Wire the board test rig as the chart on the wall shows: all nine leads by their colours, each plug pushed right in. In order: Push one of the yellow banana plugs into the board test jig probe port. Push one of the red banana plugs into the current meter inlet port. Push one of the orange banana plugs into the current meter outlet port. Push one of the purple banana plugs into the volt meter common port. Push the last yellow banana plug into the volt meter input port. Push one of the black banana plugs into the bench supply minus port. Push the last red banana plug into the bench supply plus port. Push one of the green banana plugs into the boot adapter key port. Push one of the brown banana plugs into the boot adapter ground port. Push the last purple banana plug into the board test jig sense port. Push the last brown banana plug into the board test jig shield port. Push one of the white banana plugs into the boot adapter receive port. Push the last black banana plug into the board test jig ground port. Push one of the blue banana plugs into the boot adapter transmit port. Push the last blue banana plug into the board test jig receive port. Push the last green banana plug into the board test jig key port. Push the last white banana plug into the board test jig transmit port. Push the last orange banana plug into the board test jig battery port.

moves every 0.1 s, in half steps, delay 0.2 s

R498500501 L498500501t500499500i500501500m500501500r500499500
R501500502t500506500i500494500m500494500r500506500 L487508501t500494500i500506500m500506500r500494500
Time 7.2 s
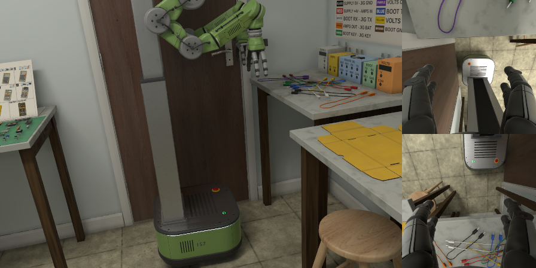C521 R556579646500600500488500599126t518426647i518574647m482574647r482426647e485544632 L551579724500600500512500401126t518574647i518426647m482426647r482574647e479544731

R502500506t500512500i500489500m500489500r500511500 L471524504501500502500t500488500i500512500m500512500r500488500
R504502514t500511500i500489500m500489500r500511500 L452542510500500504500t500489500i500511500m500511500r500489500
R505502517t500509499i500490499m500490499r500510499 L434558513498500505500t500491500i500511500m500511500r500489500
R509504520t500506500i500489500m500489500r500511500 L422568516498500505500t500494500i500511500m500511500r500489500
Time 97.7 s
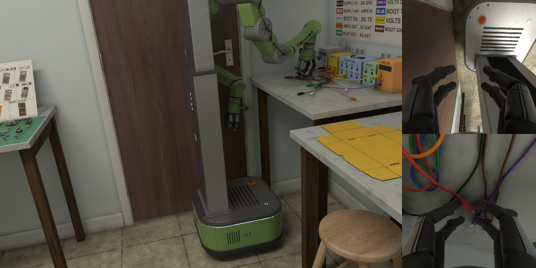C521 R633608734492596525418508444025t518478646i518519646m482515646r482483646e581566670 L526676739476597496518500402050t518533646i518467646m482467646r482533646e486562740

R499488498497500499500
R499466498492502497500m500501500
R503452488485510496500
R518452457483530496500
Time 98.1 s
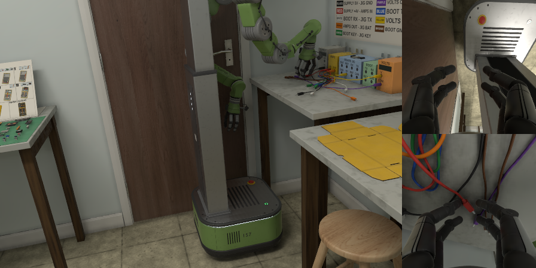C521 R633607734492597525418507444026t518479646i518521646m482522646r482479646e581566670 L526676739476597496518500402050t518533646i518467646m482467646r482533646e486562740

R532466427481548497500m500499500
R542482406480556500500
R543496398480558500500
R541502399481558502500
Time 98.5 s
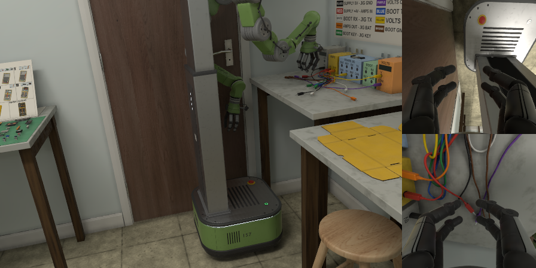C521 R637599726498599515408504460026t518479646i518521646m482522646r482479646e582564671 L526676739476597495518500402050t518533646i518467646m482467646r482533646e486562740

R536504408482558504500e509482476 Le500502500
R526504425488558503500e506478478 Le500504500
R516502447494552502500e500484480 Le500504500
R508502473498530501500e500496491
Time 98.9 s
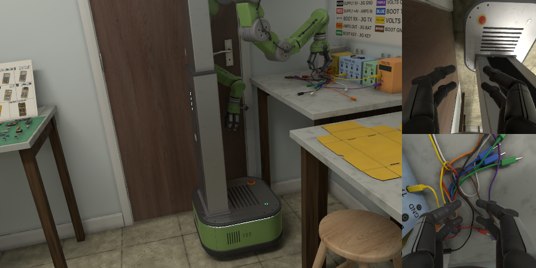C521 R646599705500600502400500501026t518479646i518521646m482521646r482479646e584562666 L526676739476597496518500402050t518533646i518467646m482467646r482533646e486563740

Re500500500
hold
hold
R501500493510478502500t500503500i500497500m500497500r500503500
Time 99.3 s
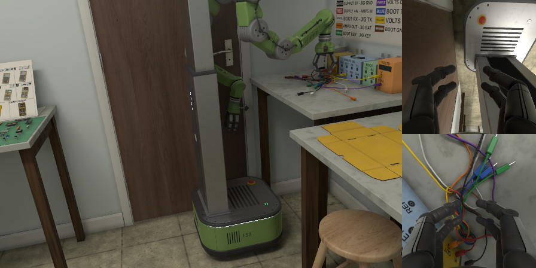C521 R648599698500600500403500524026t518479646i518521646m482521646r482479646e584560663 L526676739476597496518500402050t518533646i518467646m482467646r482533646e485563740

R503500486519456505500t500504500i500496500m500496500r500504500
R505500481525444507500m500496500r500504500
R505500481527444506500t500506498i500491497m500491497r500509497
R505500482527444506500t500501500i500499500m500499500r500501500
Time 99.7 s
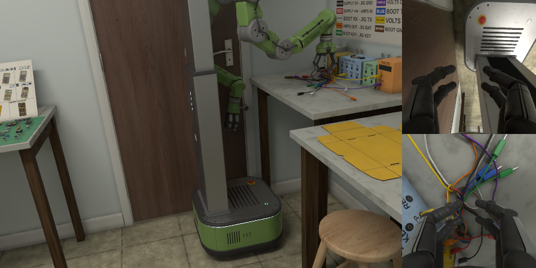C521 R648599697497600506400497509021t518482646i518519646m482519646r482481646e584561661 L526676739476597495518500402050t518533646i518467646m482467646r482533646e485563740

R504500485525444507500t500505499i500494498m500494498r500507498
R505500487525444507500t500498501i500503502m500503502r500497502
R505500487525444507500r500497501
R504502485525444507500
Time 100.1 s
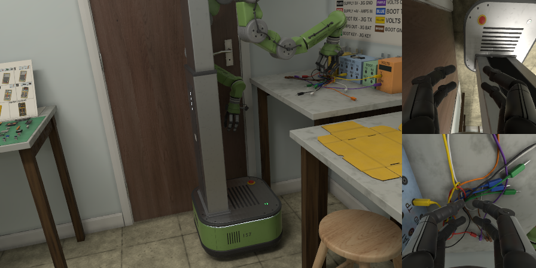C521 R649599694486597521406494467012t518486646i518514645m482514645r482486645e588559657 L526676739476597496518500402050t518533646i518467646m482467646r482533646e485563740

R504502485524448505500
R502516490514468503500
R500528496
R497530499500498500500
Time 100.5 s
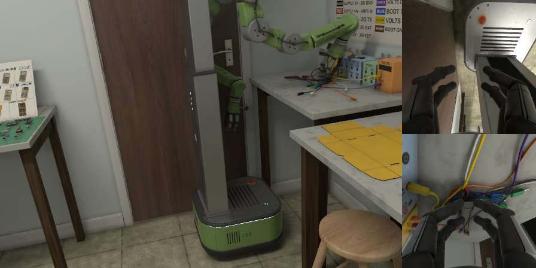C521 R650600692471591530427499432016t518484646i518516647m482516647r482484646e594553655 L526676739476597496518500402050t518533646i518467646m482467646r482533646e485563740

R497522499
R498510501
hold
R499500498
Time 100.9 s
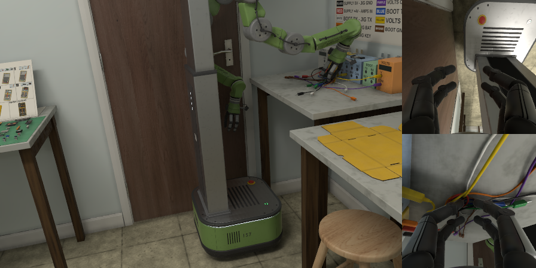C521 R650605691468590530430500428017t518484646i518516647m482516647r482484646e595555655 L526676739476597496518500402050t518533646i518467646m482467646r482533646e485563740

hold
hold
hold
R497502499t500504500i500495500m500495500r500504500
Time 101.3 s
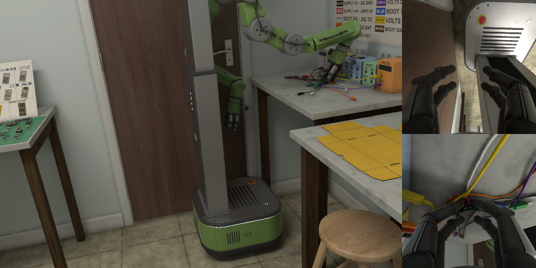C521 R650606691469590530430500428017t518484646i518516647m482516647r482484646e595555655 L526676739476597496518500402050t518533646i518467646m482467646r482533646e485563740

R499502498
R499504498t500505500i500495500m500494500r500505500
Rt500505500i500494500m500494500r500505500
Rt500506500i500493499m500494500r500505500
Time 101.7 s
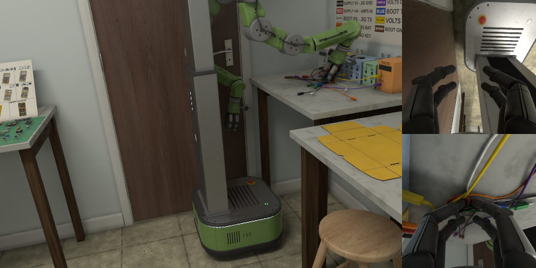C521 R650606691469590530430500428013t518485647i518514647m482513647r482486646e595555655 L526676739476597496518500402050t518533646i518467646m482467646r482533646e485563740

Rt500507499i500492499m500494500r500505500
Rt501502499i500491498m500494500r500505500
Ri500493498m500494499r500505500
Ri500496498m500494499r500506500
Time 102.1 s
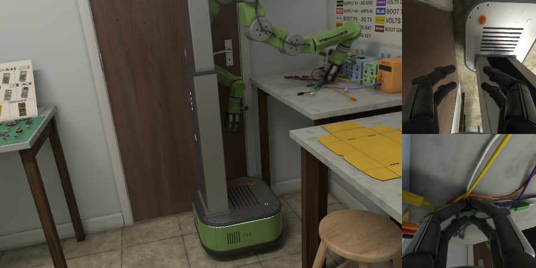C521 R651607691469590530430500428008t518488648i518512648m482507647r482492647e595555655 L526676739476597496518500402050t518533646i518467646m482467646r482533646e485563740

Rr500507499
Rt500508497i500488495m500490495r500510495
Rt500520491i500472485m500474484r500526485
Rt500529484i500460473m500461471r500538472
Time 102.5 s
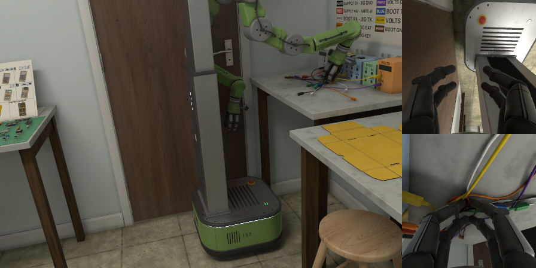C521 R651607691469590530430500428008t519487648i518510648m482505648r482493648e595555655 L526676739476597496518500402050t518533646i518467646m482467646r482533646e485563740

Rt500529482i500460470m500458467r500541468
hold
R498498501
R500492504500502500500i500465473
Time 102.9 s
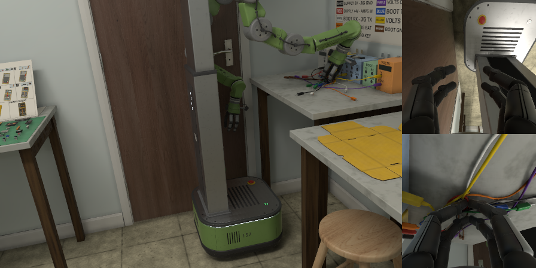C521 R651607691469590530430500428000t519493645i518503645m482504647r482495647e595555655 L526676739476597496518500402050t518533646i518467646m482467646r482533646e485563740

R500486509500504500500
R502482519500508500500
R499482529500512500500
R500484535502516499500
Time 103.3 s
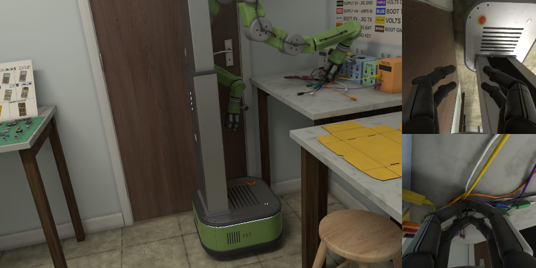C521 R651606692469590530429500429000t518491646i518502644m482504647r482495647e595555655 L526676739476597496518500402050t518533646i518467646m482467646r482533646e485563740

R498488536502518499500
R499492522
R498496510500504500500
hold
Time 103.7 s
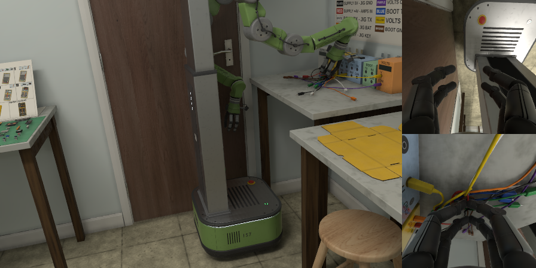C521 R651603698473590534422500438000t518491646i518502644m482504647r482495647e595556657 L526676739476597496518500402050t518533646i518467646m482467646r482533646e485563740

hold
R499496513500506500500
R498494525500512500500
R498494531502514499500
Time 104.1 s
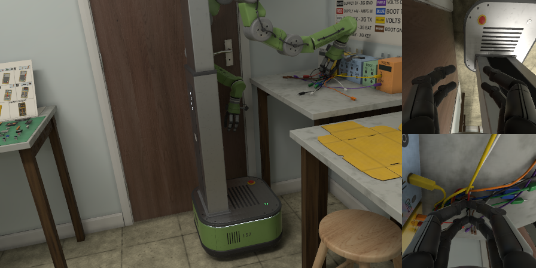C521 R651602700473590534421500439000t518491646i518502644m482504647r482495647e594556657 L526676739476597496518500402050t518533646i518467646m482467646r482533646e485563740

R498498529502512499500
R498498520500508500500
hold
hold
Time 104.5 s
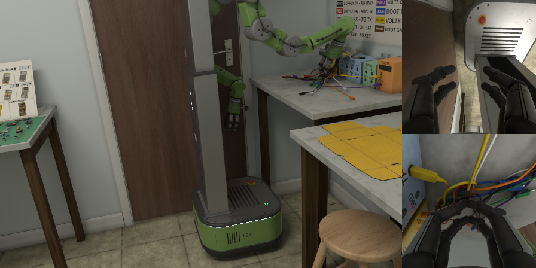C521 R651602705477590537416500446000t518491646i518502644m482504647r482495647e594558659 L526676739476597496518500402050t518533646i518467646m482467646r482533646e485563740

hold
hold
hold
hold
